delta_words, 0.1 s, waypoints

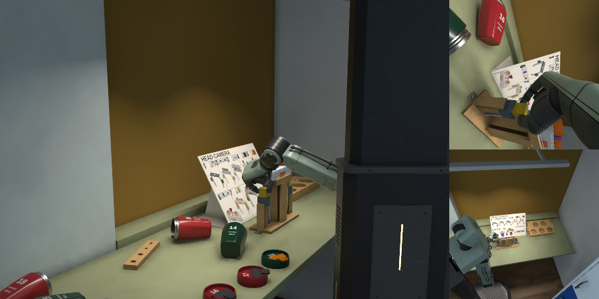R 135 392 1537, 36 73 58, -83 -3 55, 11, tips 13 35 147, 24 76 150, 9 54 76, -14 51 68. Base. Camera 1327, 0 16 99, 100 1 0

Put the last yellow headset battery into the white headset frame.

R down 2 away 2 tipright 1 open 1t498500500i497502500m500499501r500499500 B500500499
